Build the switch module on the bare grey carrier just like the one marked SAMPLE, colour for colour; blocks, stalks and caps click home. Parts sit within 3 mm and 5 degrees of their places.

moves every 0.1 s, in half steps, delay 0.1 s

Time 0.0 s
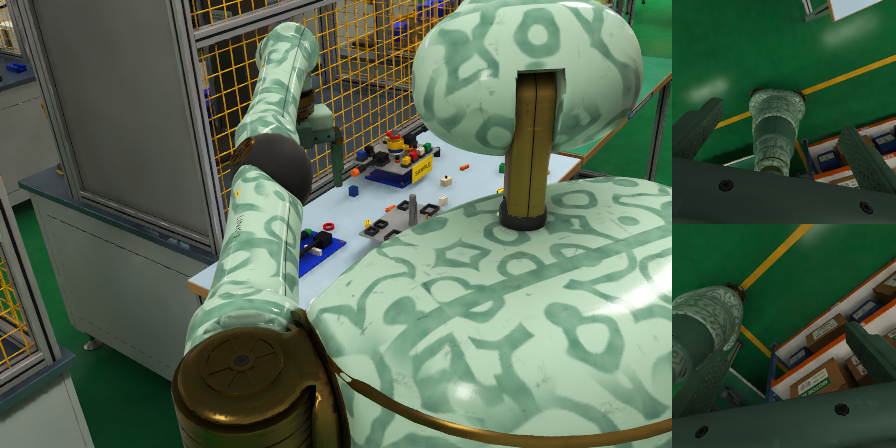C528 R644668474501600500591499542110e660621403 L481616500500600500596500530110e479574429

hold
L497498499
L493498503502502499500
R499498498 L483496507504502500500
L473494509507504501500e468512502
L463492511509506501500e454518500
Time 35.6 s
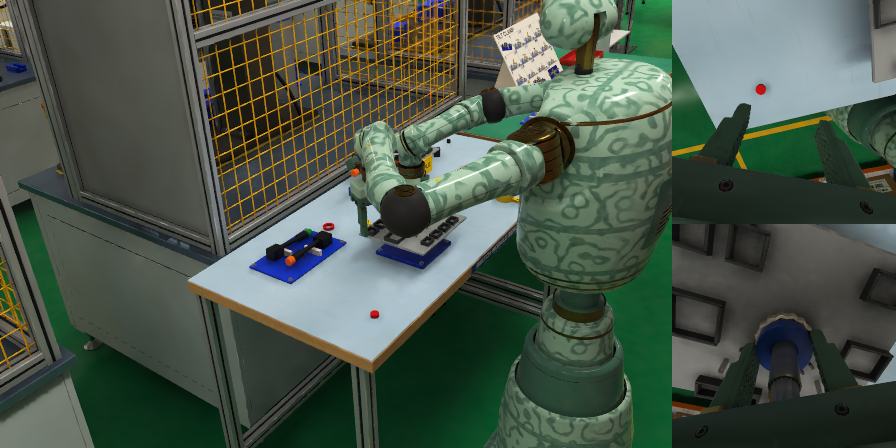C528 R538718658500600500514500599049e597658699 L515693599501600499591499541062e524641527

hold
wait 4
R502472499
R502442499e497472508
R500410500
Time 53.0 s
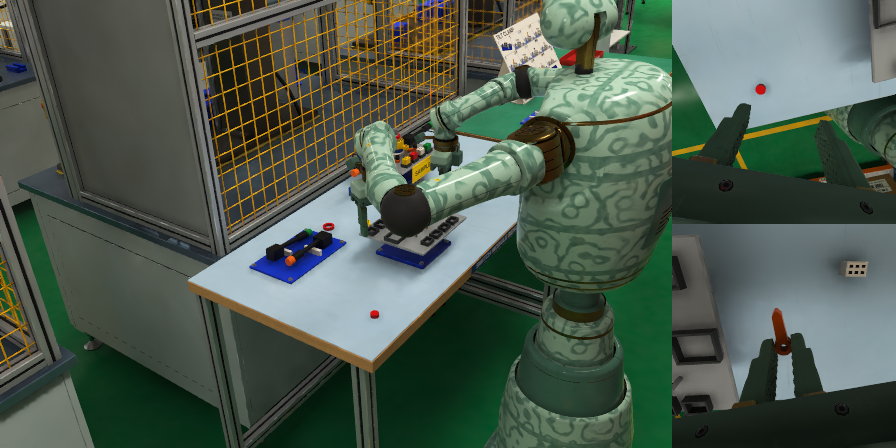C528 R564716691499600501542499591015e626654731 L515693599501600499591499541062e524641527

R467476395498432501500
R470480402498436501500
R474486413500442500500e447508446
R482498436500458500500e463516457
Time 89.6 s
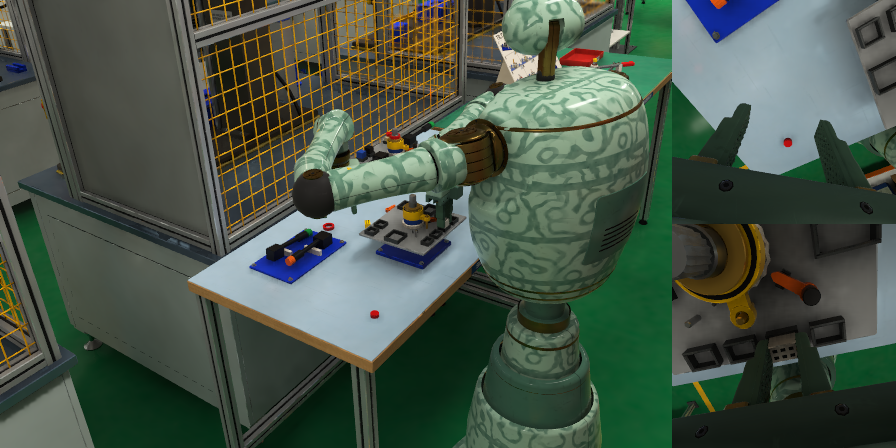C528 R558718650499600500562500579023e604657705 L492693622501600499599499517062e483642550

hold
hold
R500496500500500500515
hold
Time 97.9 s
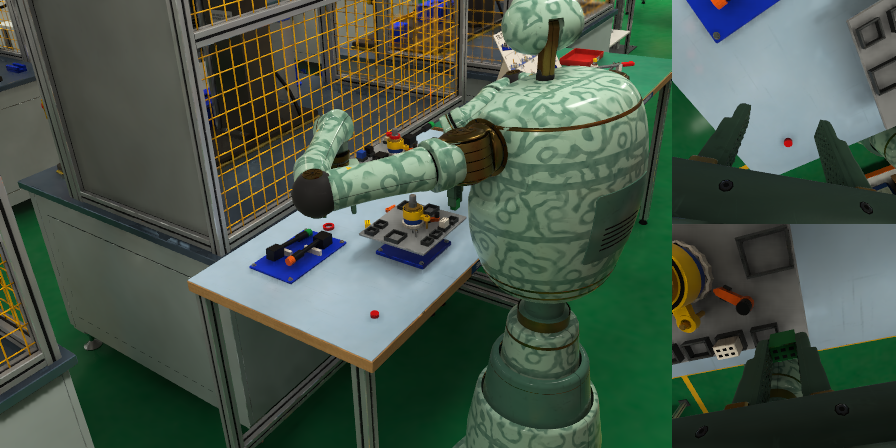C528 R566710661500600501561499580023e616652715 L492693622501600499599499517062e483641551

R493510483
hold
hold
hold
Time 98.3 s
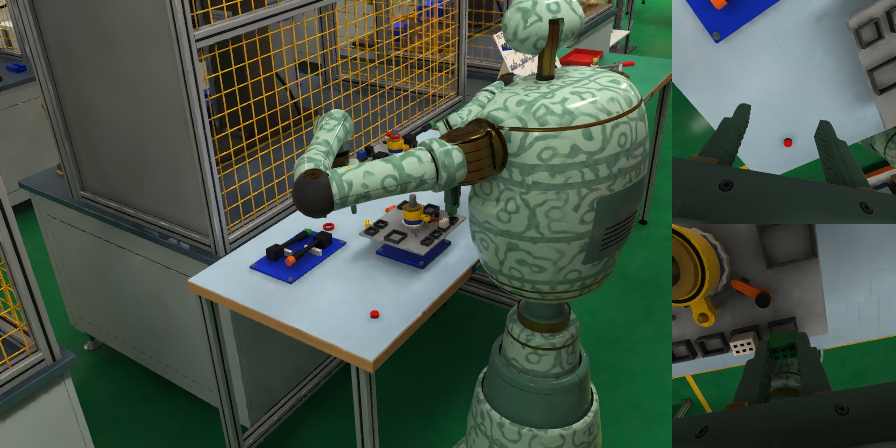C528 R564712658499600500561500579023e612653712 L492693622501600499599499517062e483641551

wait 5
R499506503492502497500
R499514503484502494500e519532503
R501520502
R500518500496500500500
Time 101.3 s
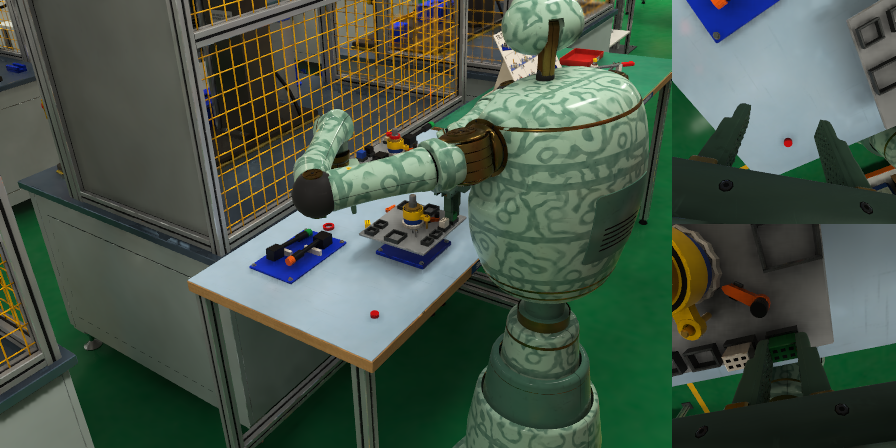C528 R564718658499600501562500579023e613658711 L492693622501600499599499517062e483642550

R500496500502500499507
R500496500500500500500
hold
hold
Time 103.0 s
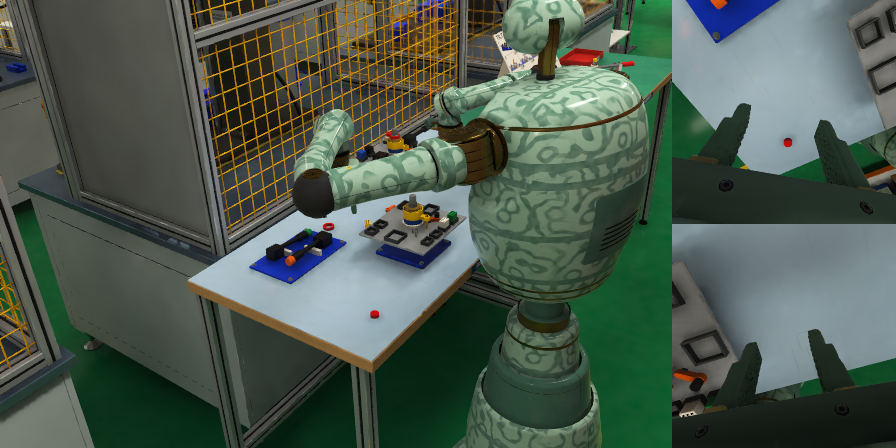C528 R569709699500600501569500572046e637652723 L492693622501600499599499517062e483641550

R515534624501510502500
R514534622501508502500
R514534622503508501500
R514532620503510501500
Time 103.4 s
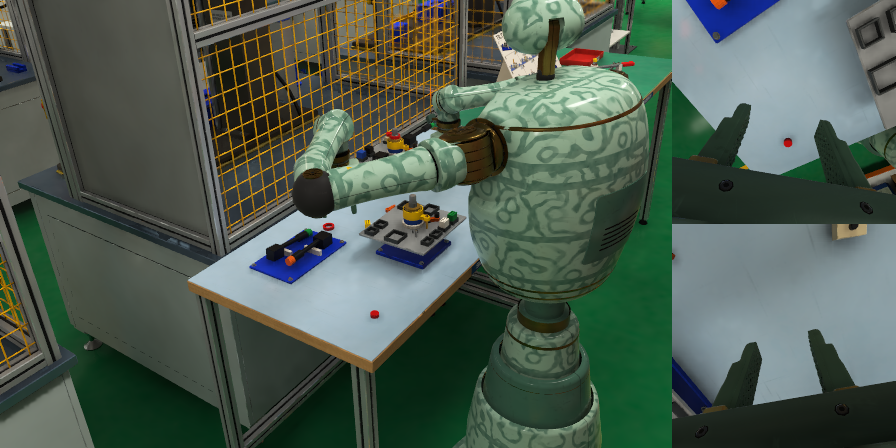C528 R572716726500600500574500567046e644656723 L492693622501600499599499517062e483641550

R511532610502510499500
R509530594
R507530564503504501500
R505528537
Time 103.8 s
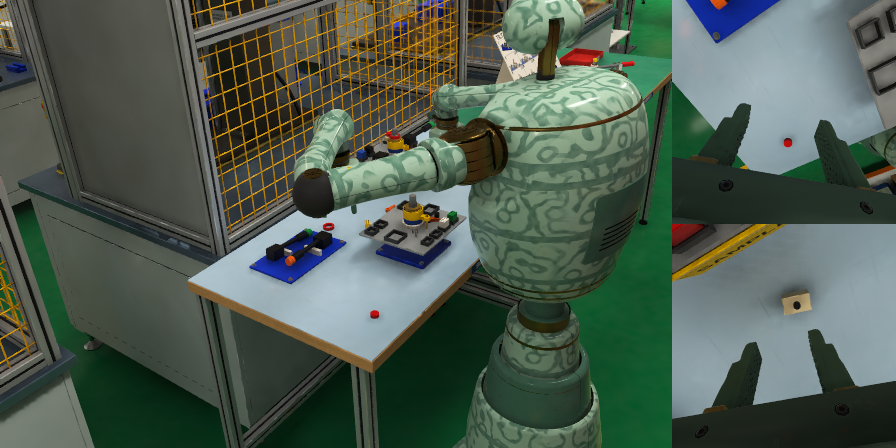C528 R575723749501600499578500563046e640659722 L492693622501600499599499517062e483641550

R500518515503502501500
hold
hold
hold
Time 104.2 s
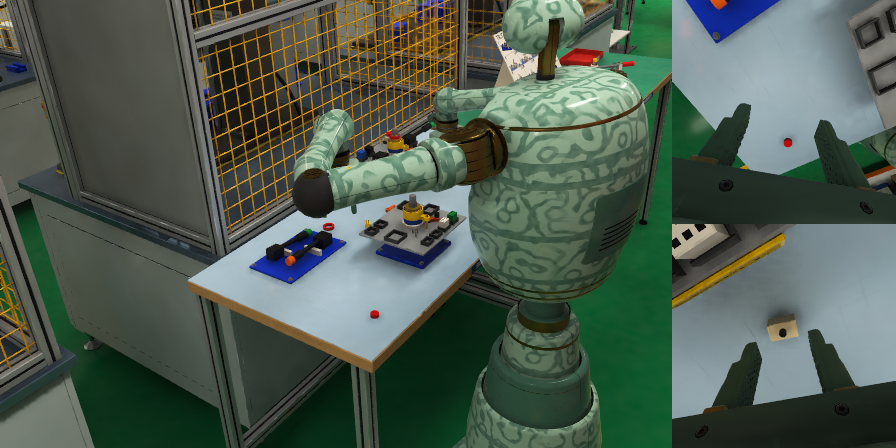C528 R575727754500600500579500561046e638661721 L492693622501600499599499517062e483641550

R499522498
R499544498
R499548498
R500538500
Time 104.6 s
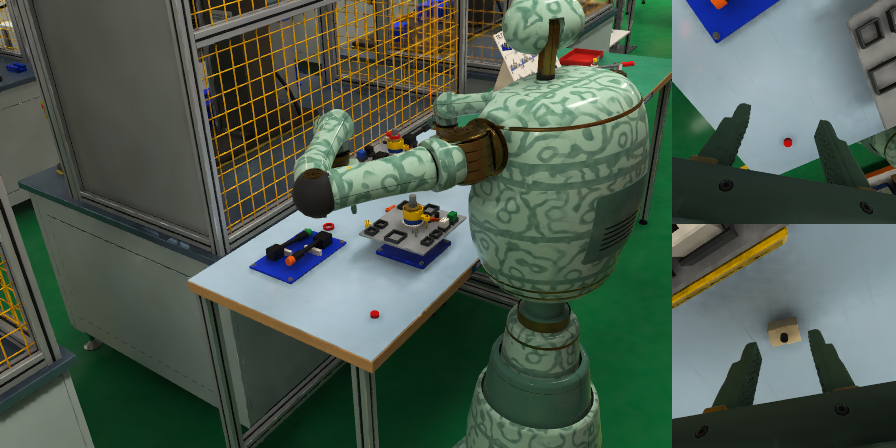C528 R575732754500600500579500561046e637663720 L492693622501600499599499517062e483641550

R499522498
R499510498
R502504499
hold
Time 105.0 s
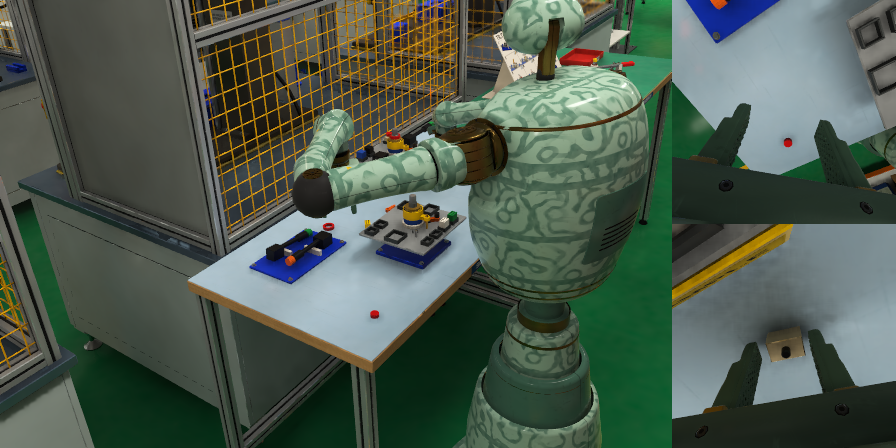C528 R575738753500600500579500561046e636666718 L492693622501600499599499517062e483641550

hold
R500498500500500500460
R500498500500500500460
R500498500500500500469
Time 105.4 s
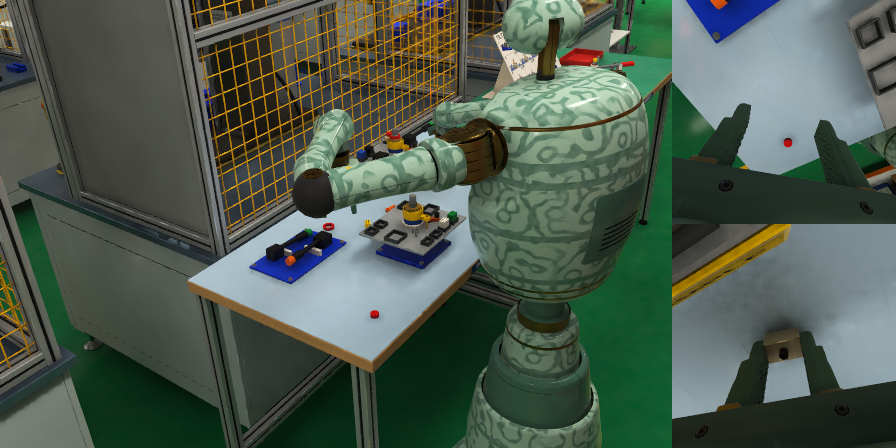C528 R575738754500600500579500561031e636666718 L492693622501600499599499517062e483641550

hold
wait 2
R502472499
R498444494
R485428469500496500500
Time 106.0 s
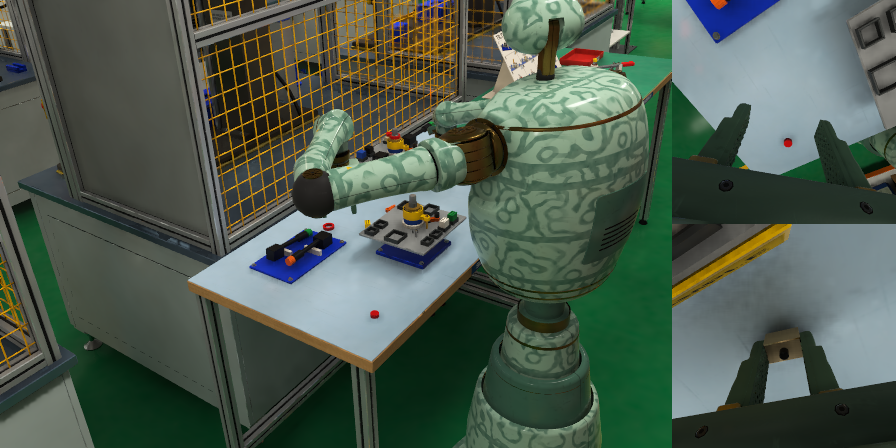C528 R575736754500600501579499562031e636665719 L492693622501600499599499517062e483641550

R467428438500494500500
R451444410498492501500
R440464393497490499500
R436474384499488498500
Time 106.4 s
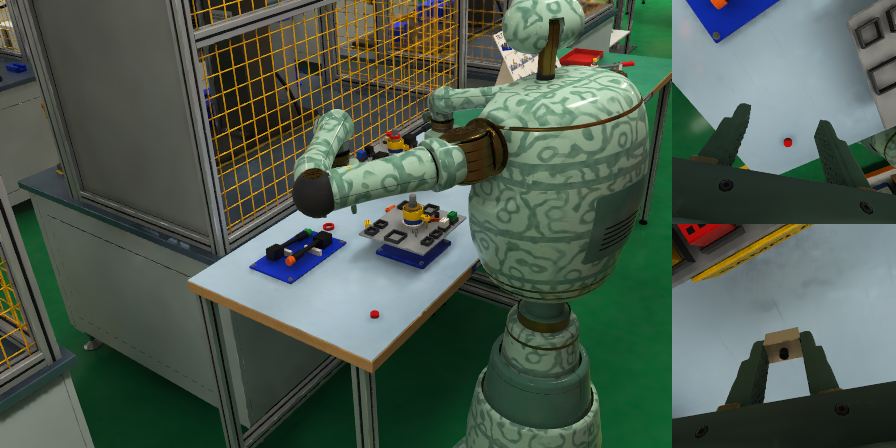C528 R568722742499600501576500564031e638659721 L492693622501600499599499517062e483641550

R436476384500488500500
R436474384498488501500
R437474386498488501500
R436476384498488501500
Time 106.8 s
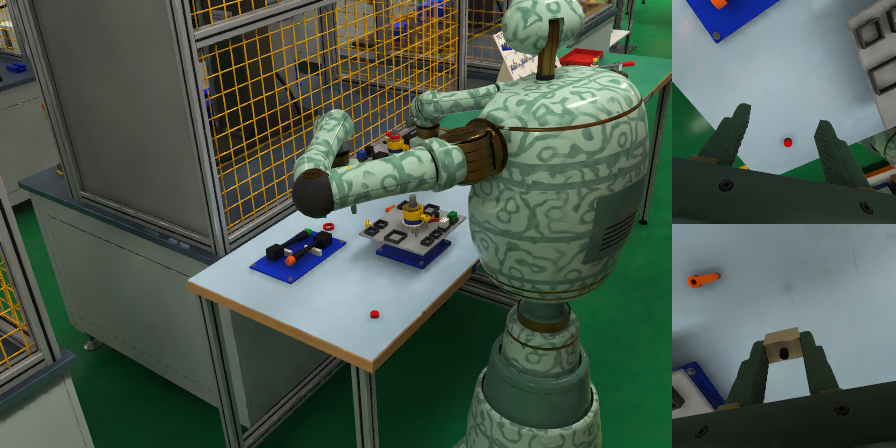C528 R554716718499600501570500571031e627657718 L492693622501600499599499517062e483641551

R438476387500488500500
R443478396500490500500
R451482408498492501500
R465498432498494501500
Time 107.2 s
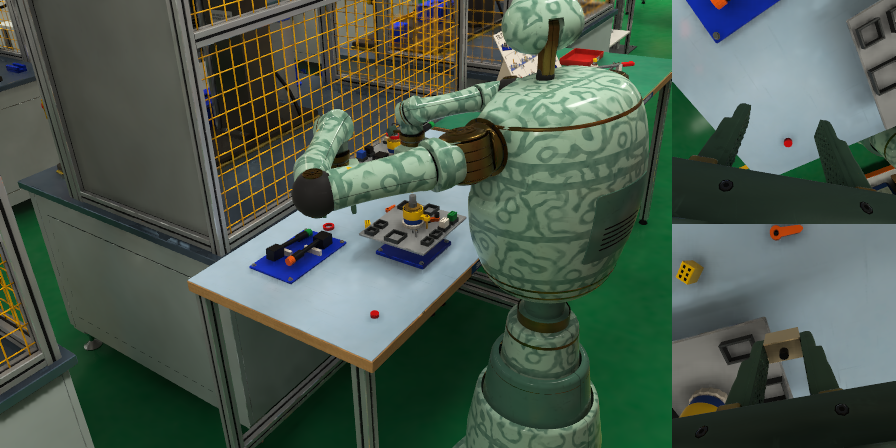C528 R541711694500600501564499577031e611654711 L492693622501600499599499517062e483641551

R479508461500496500500
R490508482
hold
hold
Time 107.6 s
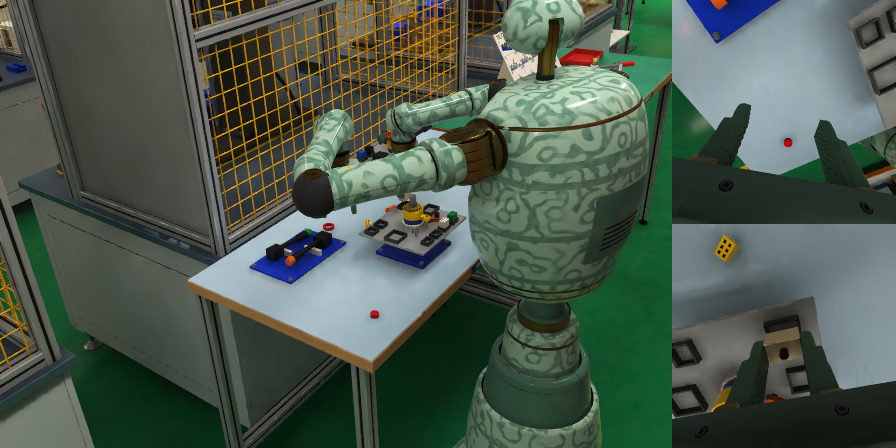C528 R535712684500600501562499579031e604654706 L492693622501600499599499517062e483641551

hold
R502508499493500499500
R503518501488500496500
R501520502490500498500
R500518500
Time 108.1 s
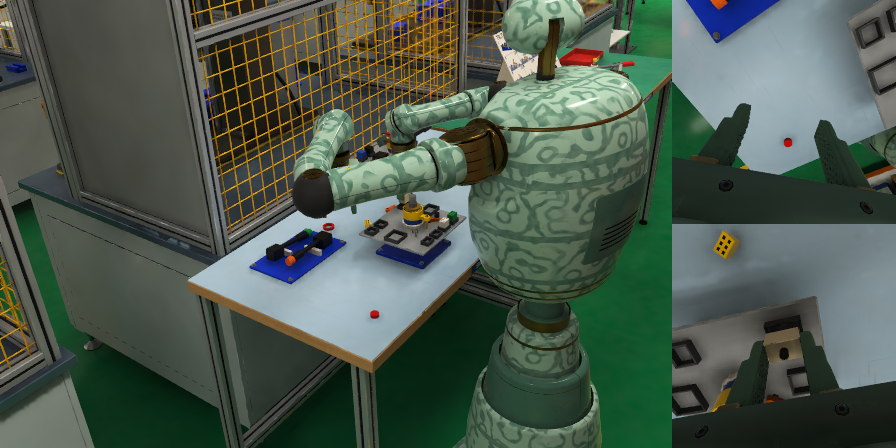C528 R536714683501600496562502579031e604656706 L492693622501600499599499517062e483641550

R500512500
R501506502503500501500
R500506500508500503500
R501506497513500505500
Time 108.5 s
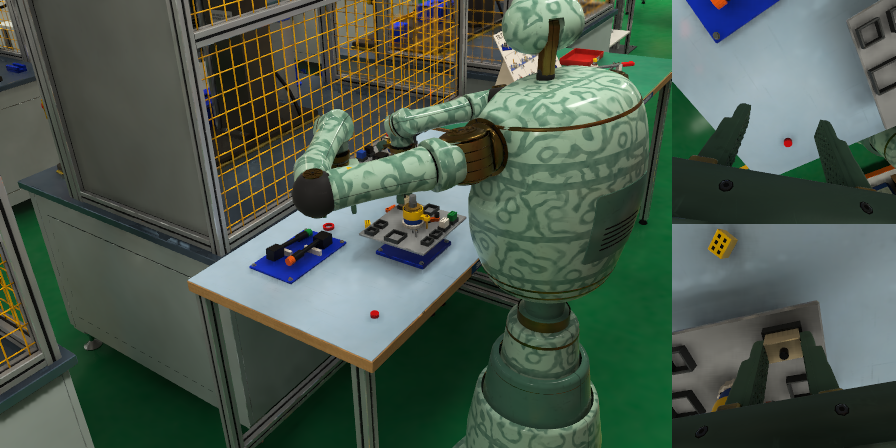C528 R536717684501600495562503579031e605658705 L492693622501600499599499517062e483641550

hold
R500500500
R500500500
hold
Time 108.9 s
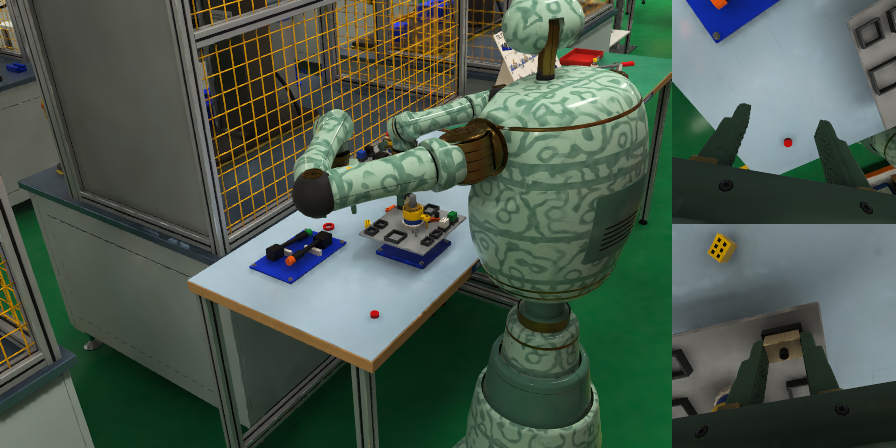C528 R536718684499600501562500579031e605658705 L492693622501600499599499517062e483641550

R500502500
R500514500
R500524500
R500526500
R500524500
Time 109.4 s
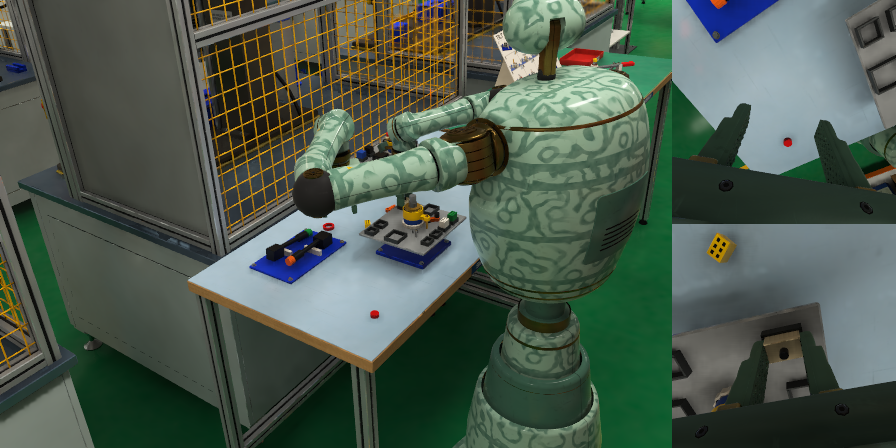C528 R536718684499600501562500579031e605658705 L492693622501600499599499517062e483641551

R500524500500500500500
hold
R500522500
R500510500
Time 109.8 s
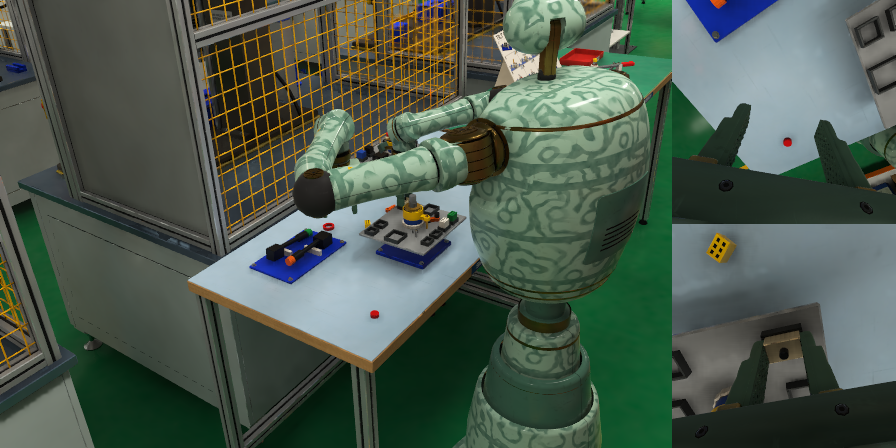C528 R536719684499600501562500579031e605658705 L492693622501600499599499517062e483641551

R500500500
R500496500
hold
hold
hold
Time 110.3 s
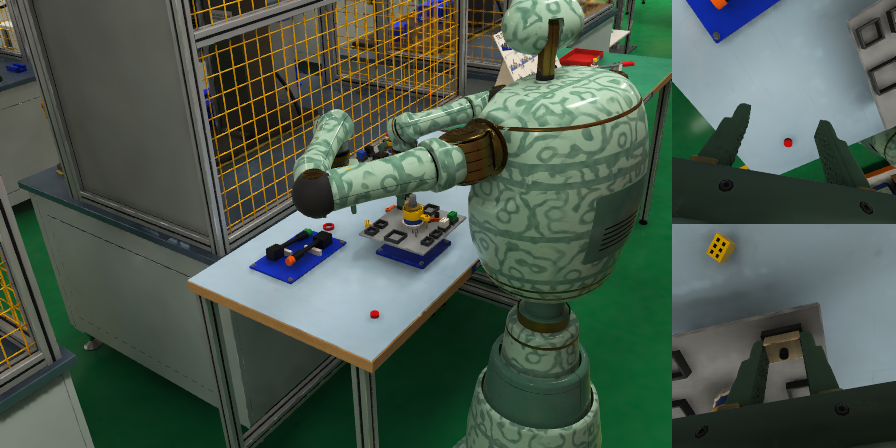C528 R536719684499600501562500579031e605658705 L492693622501600499599499517062e483641550

R500496500500500500515
hold
hold
hold
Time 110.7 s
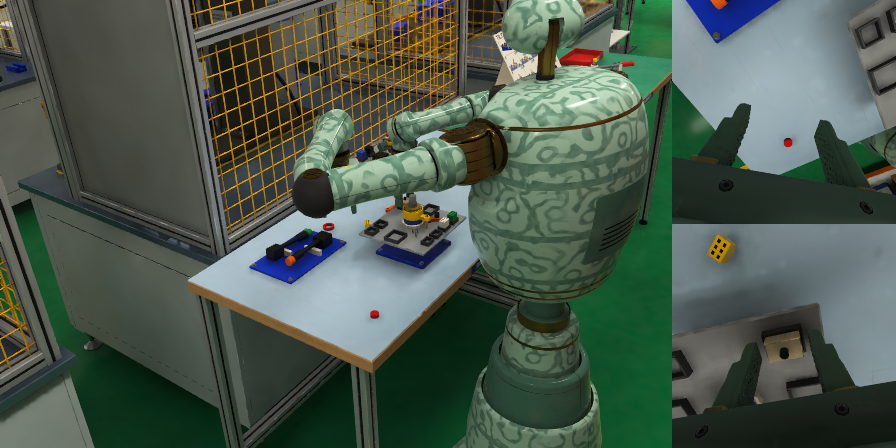C528 R535718684499600501562500579046e605658705 L492693622501600499599499517062e483641550

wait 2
R502472499 L479512513498510501481
R507446501 L456528529498522501500
R530432515500496500500e526464530 L433544548496534502500
R560434529499494498500 L419554560495544504500
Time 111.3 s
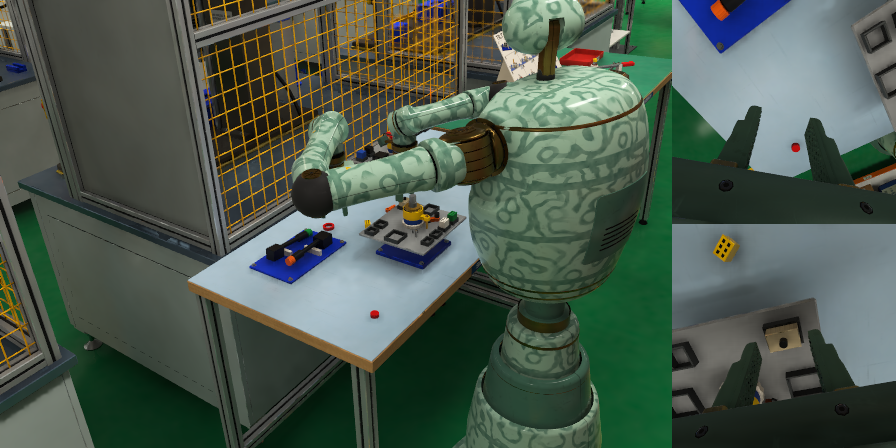C528 R536712684499600501562500579046e605654707 L487696625501600498600499509043e482643554

R590450545499494498500 L413558567495548504500
R611470553499492498500 L409558568495548504500
R619482556499490498500 L408560569495550504500
R621484556499490498500e621496540 L408560569495550504500
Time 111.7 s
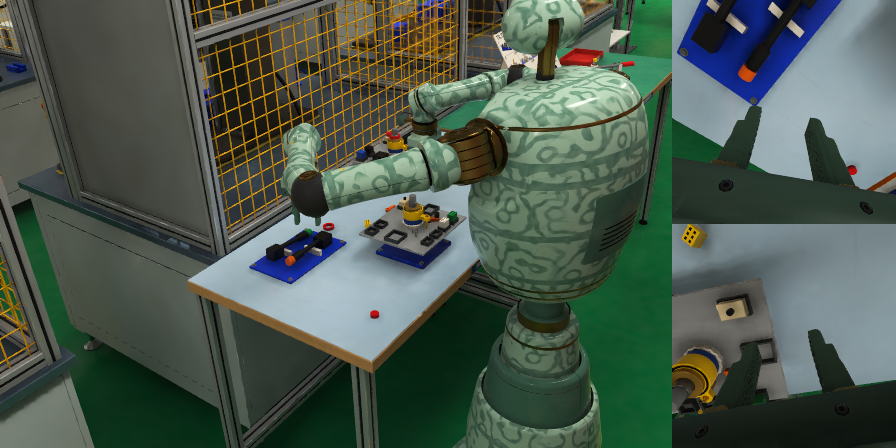C528 R553701692498600502557500582046e621648718 L469708639499600495597500475043e481651570

R621484556499490498500e627496529 L414556564495546504500
R621484556498490496500e629496518 L427550554497538503500
R621482556498490496500 L449544534497528503500
R621484556498490496500 L470536517500516504500
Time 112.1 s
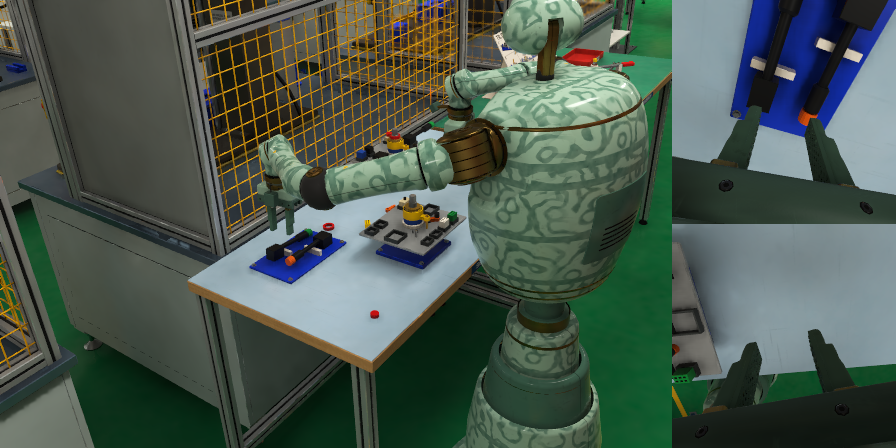C528 R578698705498600501551500586046e649647725 L451720652497600492583498445043e485658592

R621482556499490498500 L485520506
R618484554501490497500 L494508500502502504500
R608484550501490497500 L500500500
R597486544499492498500
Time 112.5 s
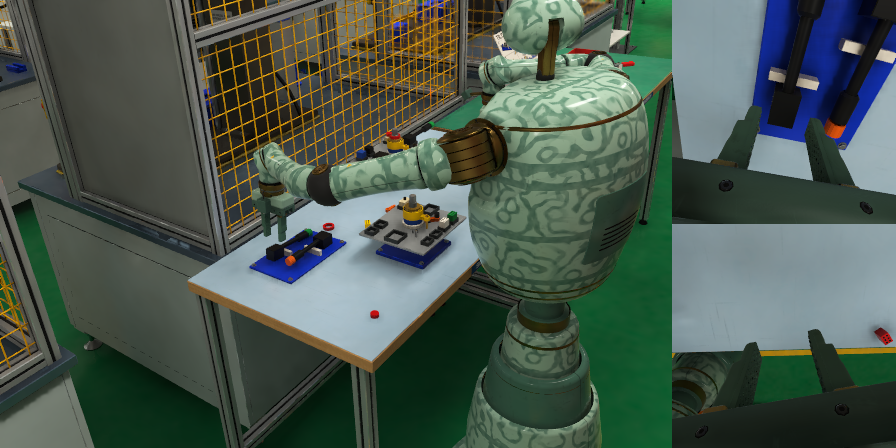C528 R604694717498600501544500590046e677644722 L447725655495600492579499439043e487660598

R576490536499494498500 L500500500500500500500
R554494525
R527496513501498497500
hold
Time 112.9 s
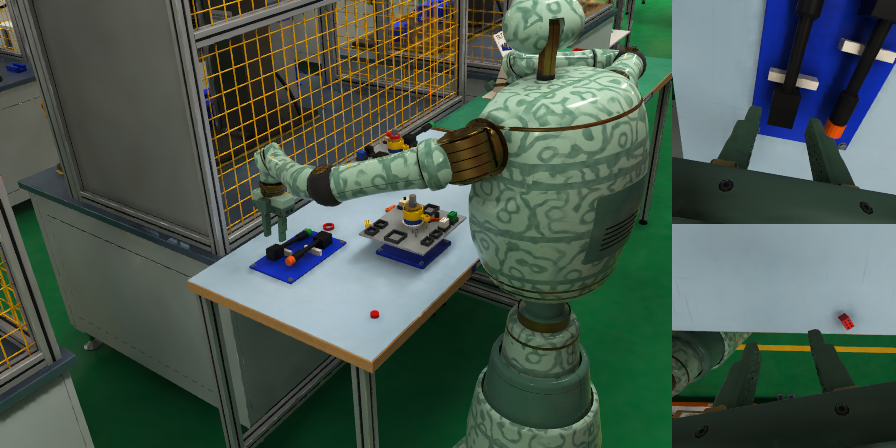C528 R619692724499600501540500592046e692642715 L447725655494600492579500439043e487660598

hold
hold
R502500499
hold
L500498500
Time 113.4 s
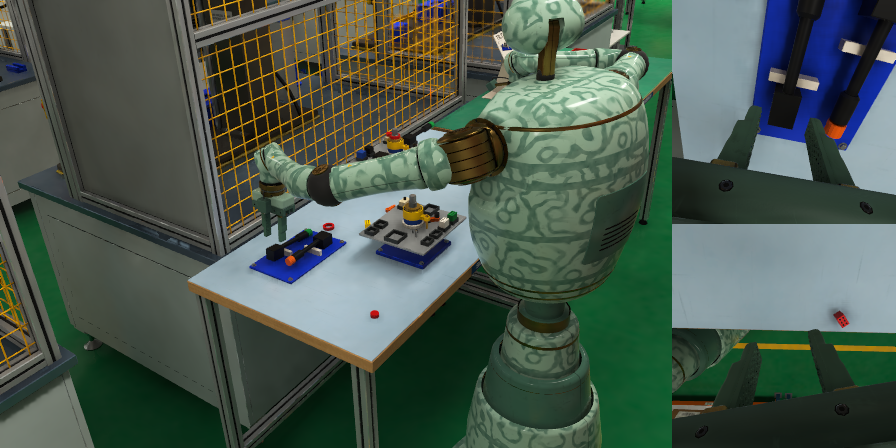C528 R621692725500600501540499592046e693642715 L447725655494600492579500439043e487660598

R502500499
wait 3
L502522499501500502500
L501544497502500504500
L498548496
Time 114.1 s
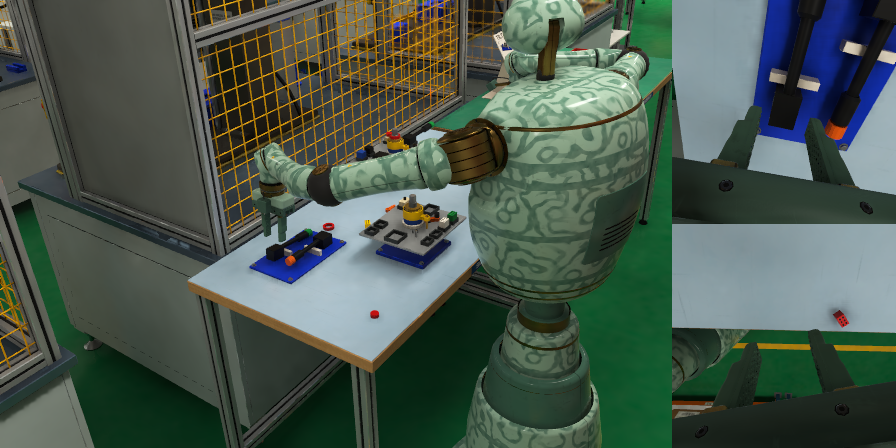C528 R622692725500600501540499592046e693642715 L447727655494600492579500439043e488661598

L496540495501500502500
L498524496
L501512497
L500504500
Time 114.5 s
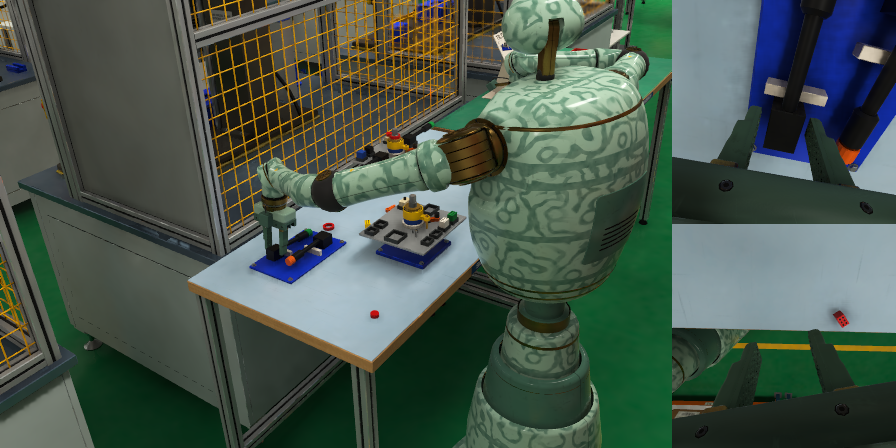C528 R622692725500600501540499592046e693642715 L446735654492599493579502439043e489665599

hold
hold
L499498498500500500460
L499498498500500500460
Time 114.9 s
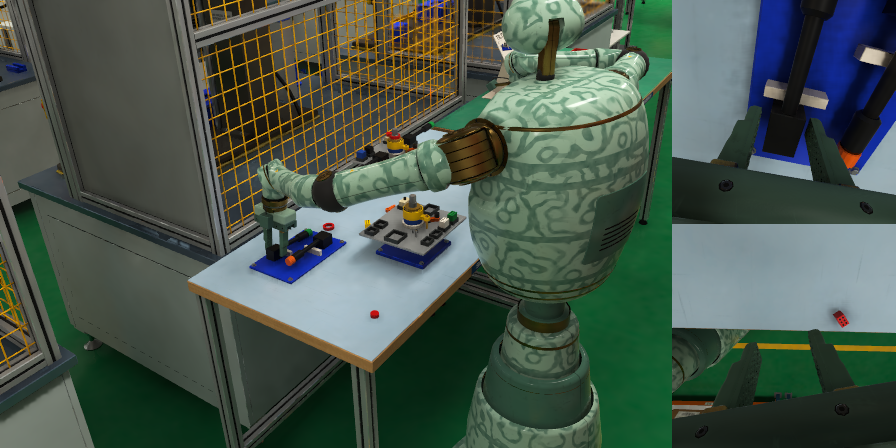C528 R622692725500600501540499592046e693642715 L446736654492599493579502439043e490665599

L502498499500500500469
hold
hold
hold
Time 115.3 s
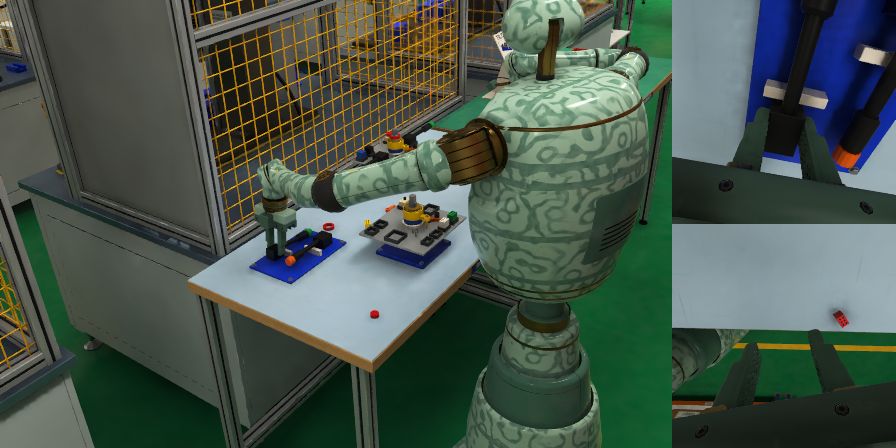C528 R622692725500600501540499592046e693642715 L446736654492599493579502439028e489665599

L499472498
L504442500
L528420505502500499500
L558416510
L594432517501500497500e483474470
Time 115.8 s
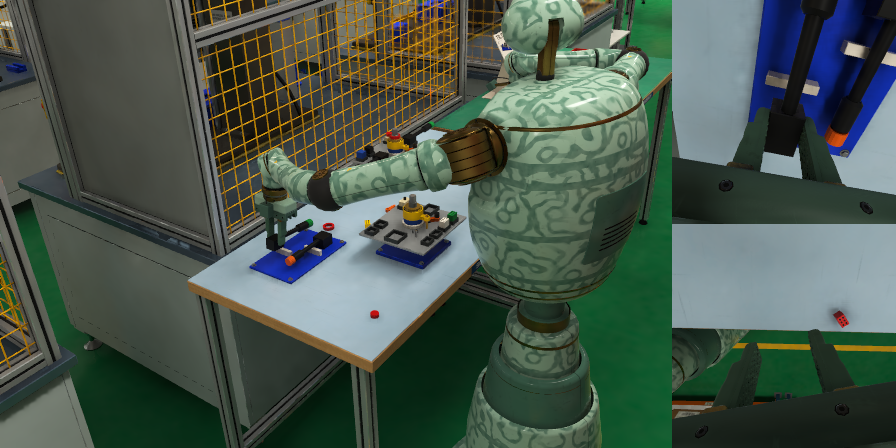C528 R621692725500600501540499592046e693642715 L449726655492599494579502439028e487662595

L620456521502500495500
L629466524
L631468523501498493500
L632468525
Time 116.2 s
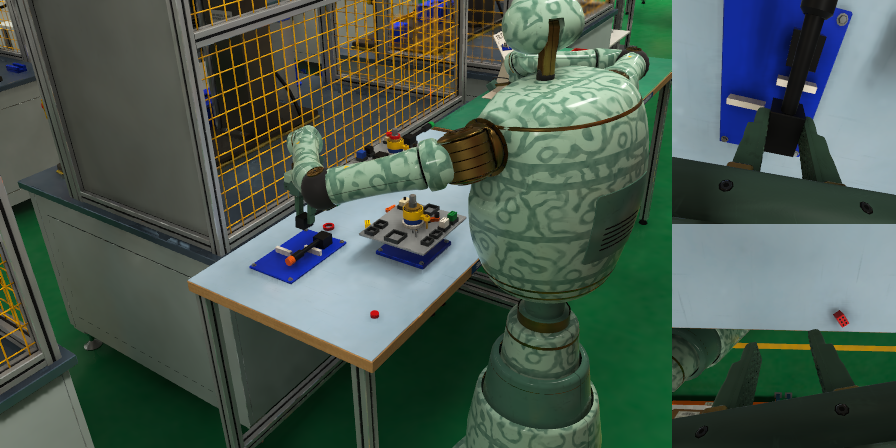C528 R622692725500600501540499592046e693642715 L472715659493600495579502439028e484658590

L631468523502500495500
L632468525502500495500
L632468525502500495500
L632468525502500495500
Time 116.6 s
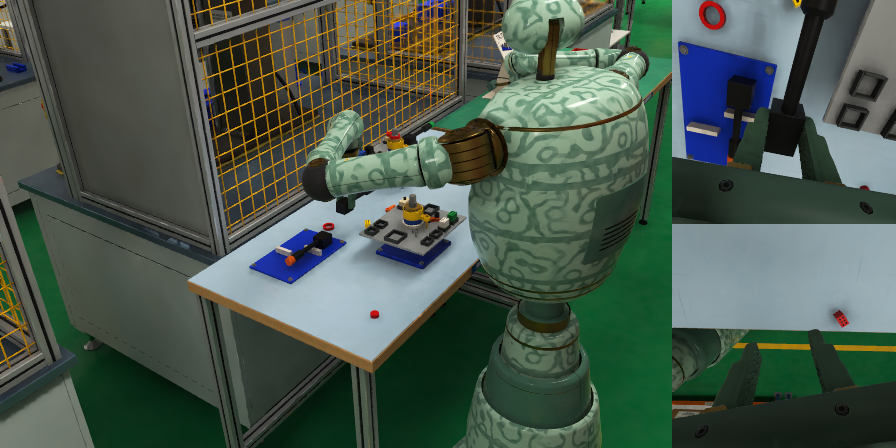C528 R622692725500600501540499592046e693642715 L499709664496600496579501439028e485655595

L633466522502500495500
L631466523
L632468525502500495500
L632474525e545482577
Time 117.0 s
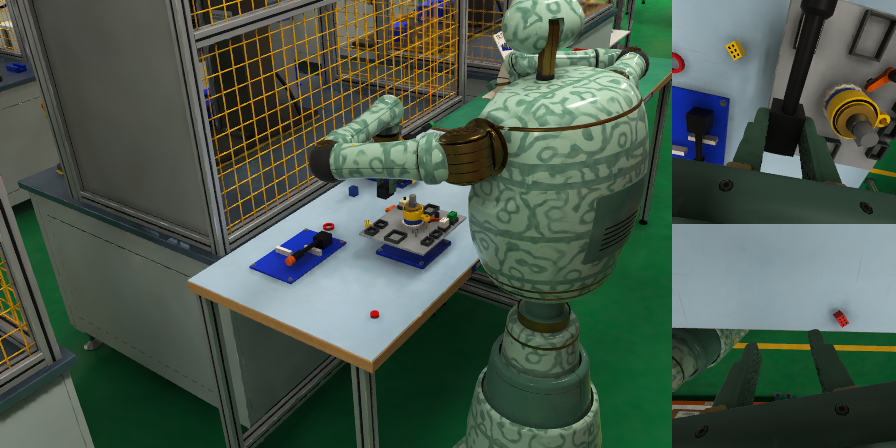C528 R622692725500600501540499592046e693642715 L527702669498600497580500439028e489649609

L624488522502500495500e552496573
L589530515
L547568509
L518572501
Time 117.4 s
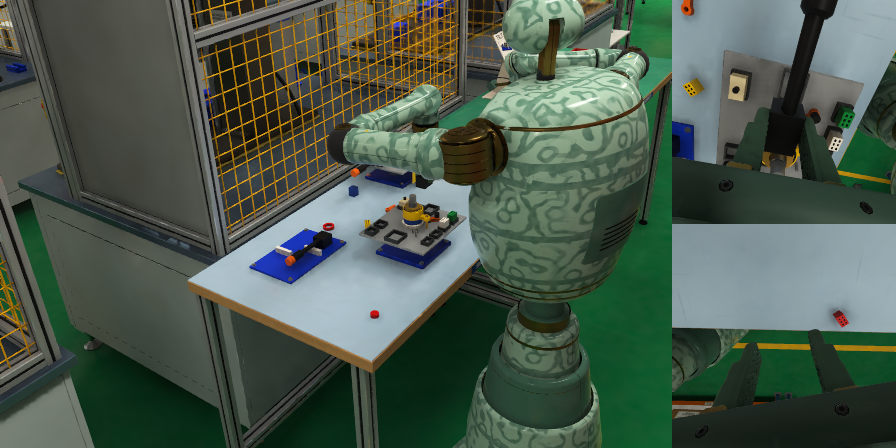C528 R622692725500600501540499592046e693642715 L551701674499600498580499440028e499649624

L504556498
L500530500
hold
hold
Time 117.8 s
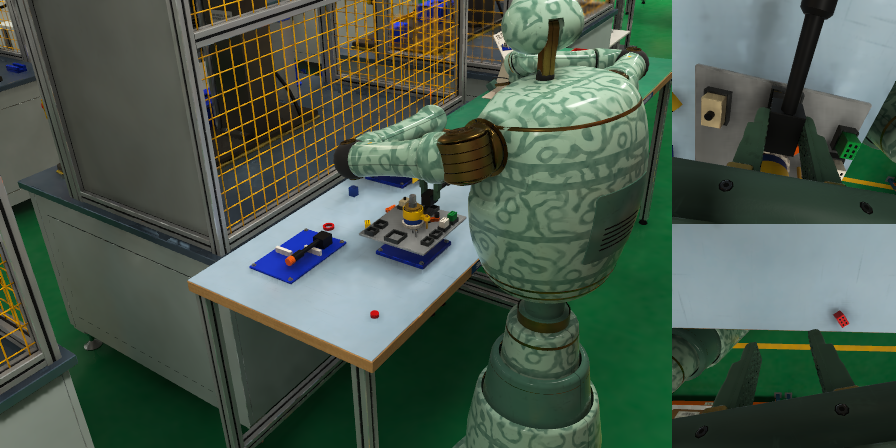C528 R622692725500600501539499592046e693642715 L553713674500600498580499439028e502657624

hold
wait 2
L501498497
hold
hold
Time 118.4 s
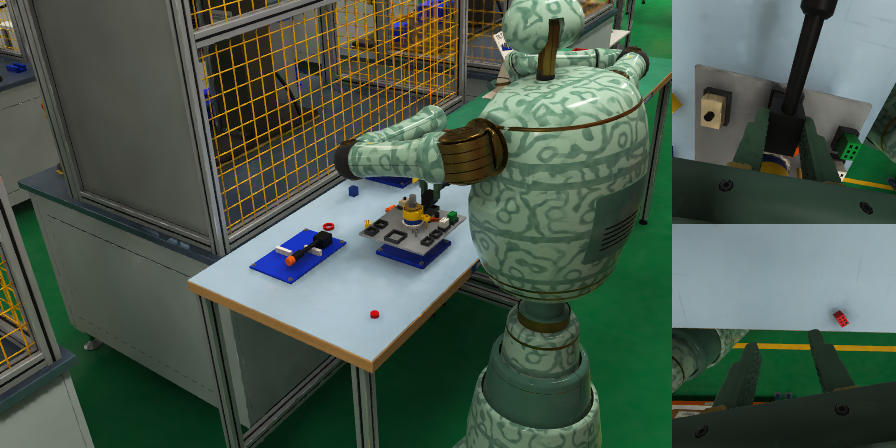C528 R622692725500600501540499592046e693642715 L553713674500600498580499439028e502657624

hold
L499508498501500493500
L499518498502500488500
L499520498
L502518499
